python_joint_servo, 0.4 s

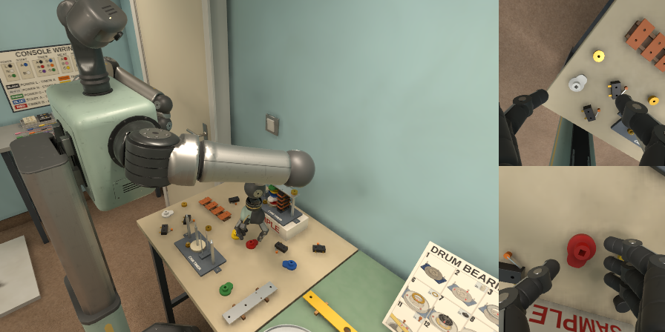R joints 76 27 -115 96 -58 -13 38, 447 -123 58, -3 4 -100, -48 88 5, 48, tips 0 -34 145, 23 32 147, 0 32 146, -23 32 147. L joints 97 66 -123 135 -68 -17 -82, 332 297 188, 1 0 -100, 55 -84 1, 74, tips 0 47 145, 23 -98 133, 0 -45 146, -23 -101 131. Torso joints 937. Base. Camera -138 -809 939, 54 65 -53, 77 -64 0
right.servo_j([1.334, 0.473, -2.012, 1.670, -1.012, -0.224, 0.667])
right.gripper.move(0.048)
right.move_thumb(0.000, -0.034, 0.145)
right.move_index(0.023, 0.032, 0.147)
right.move_middle(0.000, 0.032, 0.146)
right.move_ring(-0.023, 0.032, 0.147)
left.servo_j([1.689, 1.155, -2.143, 2.359, -1.192, -0.294, -1.431])
left.gripper.move(0.074)
left.move_thumb(0.000, 0.047, 0.145)
left.move_index(0.023, -0.098, 0.133)
left.move_middle(0.000, -0.045, 0.146)
left.move_ring(-0.023, -0.101, 0.131)
torso.move(0.937)
base.move(0.000, 0.000, 0.000)

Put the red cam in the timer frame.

right.servo_j([1.299, 0.448, -2.042, 1.614, -0.954, -0.225, 0.635])
right.gripper.move(0.041)
right.move_thumb(0.000, -0.029, 0.145)
right.move_index(0.023, 0.027, 0.147)
right.move_middle(0.000, 0.027, 0.146)
right.move_ring(-0.023, 0.027, 0.147)
left.servo_j([1.683, 1.152, -2.145, 2.353, -1.186, -0.298, -1.435])
left.move_thumb(0.000, 0.047, 0.144)
left.move_index(0.023, -0.102, 0.129)
left.move_ring(-0.023, -0.104, 0.127)
torso.move(0.939)
